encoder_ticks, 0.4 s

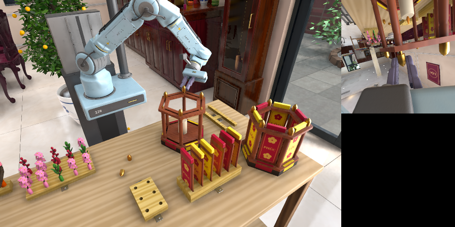R joints -39 48 26 101 -105 120 -63, 432 291 207, 44 -79 -43, 87 49 -1, 15. Torso joints 524. Camera 1103 -141 615, -72 39 -57, 50 87 -4
1601,2593,2347,3198,856,3408,1335,15,524

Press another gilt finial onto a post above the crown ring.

1610,2627,2360,3195,839,3410,1360,0,525
